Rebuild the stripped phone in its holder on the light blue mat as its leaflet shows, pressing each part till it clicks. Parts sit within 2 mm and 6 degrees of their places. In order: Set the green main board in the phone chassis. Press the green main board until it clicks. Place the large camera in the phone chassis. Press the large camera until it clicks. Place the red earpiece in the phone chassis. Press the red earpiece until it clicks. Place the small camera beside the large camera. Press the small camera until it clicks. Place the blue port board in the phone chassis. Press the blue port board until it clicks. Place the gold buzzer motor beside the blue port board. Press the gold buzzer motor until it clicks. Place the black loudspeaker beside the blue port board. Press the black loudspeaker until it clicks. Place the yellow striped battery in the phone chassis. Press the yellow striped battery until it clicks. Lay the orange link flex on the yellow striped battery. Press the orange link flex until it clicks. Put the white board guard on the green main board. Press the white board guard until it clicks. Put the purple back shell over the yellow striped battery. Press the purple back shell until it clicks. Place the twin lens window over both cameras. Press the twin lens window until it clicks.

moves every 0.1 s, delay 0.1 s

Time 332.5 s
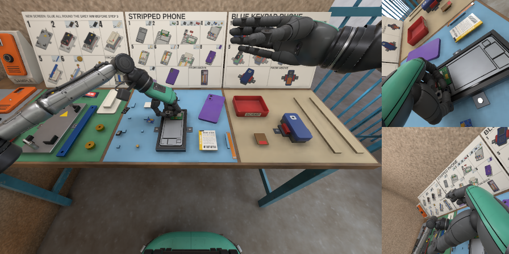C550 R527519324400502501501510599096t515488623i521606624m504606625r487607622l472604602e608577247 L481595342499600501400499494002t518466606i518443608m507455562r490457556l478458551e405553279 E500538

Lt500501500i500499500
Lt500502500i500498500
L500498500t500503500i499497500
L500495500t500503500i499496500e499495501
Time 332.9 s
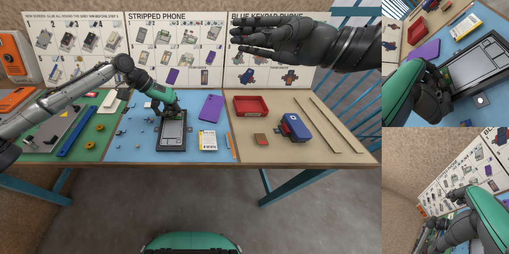C550 R527519324400502501501510599096t515488623i521606624m504606625r487607622l472604602e608577247 L481595342499600500400499494003t517467606i519443608m507455562r490457556l478458551e405553279 E500538

L500493500i499496500
L500494499t500499500i500496500m500501504r500501502l500501502
Lt500499500i500498500m500502507r500500504l500501503
Lm500502507r500501503l501503504
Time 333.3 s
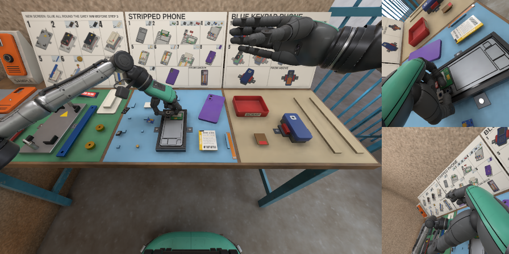C550 R527520324400502501501510599096t515488623i521606624m504606625r487607622l472604602e608577247 L481593342499600501400499495007t517469606i518437608m507456565r490458557l478459552e405551280 E500538

Lm500500506r500502506l501501505
Lm499499505
L500499500499500500500t500497500i500503500r500501505l500500504
L500500500493500500500t500495500i500505500m500500502
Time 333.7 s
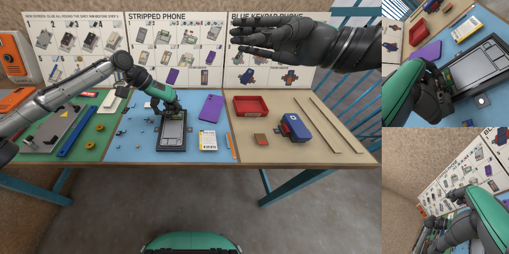C550 R527520324400502501501510599096t515488623i521606624m504606625r487607622l472604602e608577247 L481593342499600500400499494007t517469606i518437608m506457573r490460564l479461558e405551280 E500538

L500500499487500499500i501505500m500500501r500500502
L500500500483500499500i501506500
L500500501484500499500i501506500
L501500501490501500500t500499500i500506499
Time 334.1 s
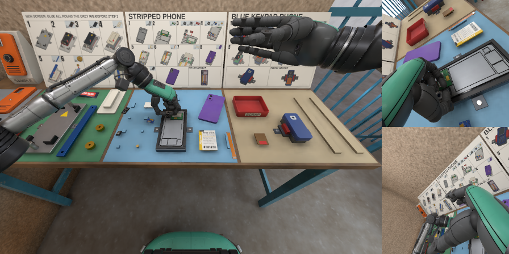C550 R527520324400502501501510599096t515488623i521606624m504606625r487607622l472604602e608577247 L481593341500599485400499494000t518464606i519443608m506457574r490460566l478461560e409551283 E500538

L500500500496501500500t500498500
L500502500t500497500
L500506500t500496500i500502500
L500508500t500496500
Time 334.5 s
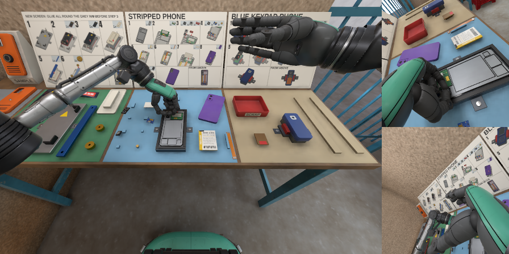C550 R527520324400502501501510599096t515488623i521606624m504606625r487607622l472604602e608577247 L481593341500597476400499495000t518462606i519448608m506457574r490460566l478461560e413551285 E500538

L500508500t500498500i500501500
L500510500t500498499i500503498r500500499l501500499
L500512499t500496498i501505497m500500497r500500497l501500498
L500512499t500495497i501506497l501500497
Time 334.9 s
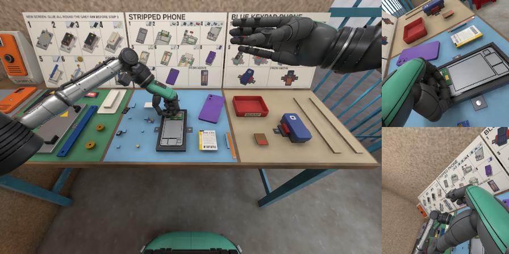C550 R527520324400502501501510599096t515488623i521606624m504606625r487607622l472604602e608577247 L481595342500597477400499495000t518460605i519448607m506457574r490460565l479461559e413552285 E500538

L500510499m500500497r500500497
L500505499m500500497r500500497l501500497
L499499499m500500497r500500497
L499494499m500500497r500500497l500500498
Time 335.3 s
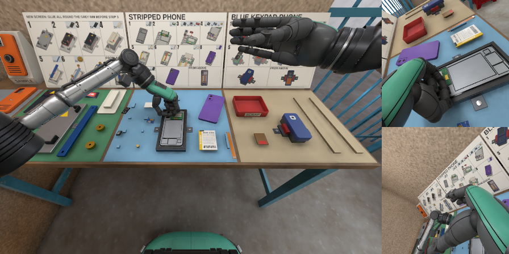C550 R527520324400502501501510599096t515488623i521606624m504606625r487607622l472604602e608577247 L481595342500597476400499495000t518460605i519449606m506457569r490460561l479461556e413552285 E500538

L499490499t501494498m500500497r500500497l500500498
L500491499m500500497l500499498
Lm500500497r500499498l500499498
Lm500500497
